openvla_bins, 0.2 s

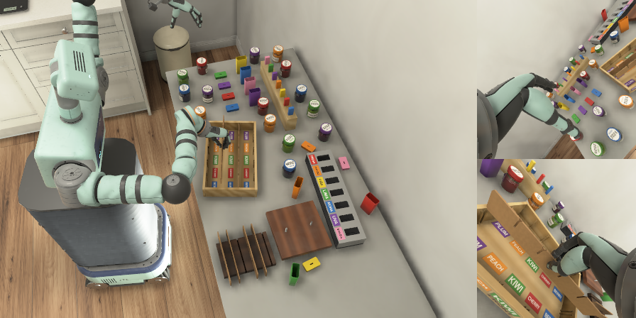R -61 -52 1492, 11 62 78, 99 -14 -3, 0, tips 14 34 104, 19 45 105, 3 44 106. L -191 -486 1436, 0 57 82, -100 7 -5, 81, tips 13 10 103, 18 -89 104, 3 -90 105. Base. Camera 2158, 0 -57 -82

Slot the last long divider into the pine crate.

129 132 135 128 128 128 1 128 128 128 128 128 128 128 128 128 128 128 128 128 128 128 255 128 128 128 128 128 128 128 128 128 128 128 128
